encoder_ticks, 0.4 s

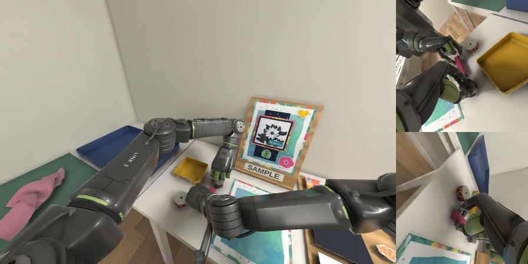R joints 97 0 -107 115 -140 57 -140, 355 160 22, 49 -3 -87, 7 100 0, 20, tips 16 27 124, 24 62 125, 6 62 125, -10 43 56, -22 42 51. L joints 95 19 -103 60 123 -111 -141, 481 149 47, 1 -2 -100, 100 -6 1, 18, tips 15 -29 124, 24 -61 126, 6 -63 125, -10 -41 64, -21 -39 58. Torso joints 301. Base. Camera 103 43 494, 76 40 -51, 47 -88 0
3147,2053,836,3356,459,2697,454,20,16,27,124,24,62,125,6,62,125,-10,43,56,-22,42,51,3127,2260,874,2733,3445,786,446,18,15,-29,124,24,-61,126,6,-63,125,-10,-41,64,-21,-39,58,301,0,0,2048

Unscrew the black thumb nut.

3143,2052,833,3355,454,2698,456,5,19,51,116,22,47,120,6,55,123,-11,42,56,-22,42,51,3116,2330,897,2763,3517,888,674,3,16,-42,120,22,-51,123,6,-56,122,-10,-40,60,-20,-40,55,304,0,0,2048
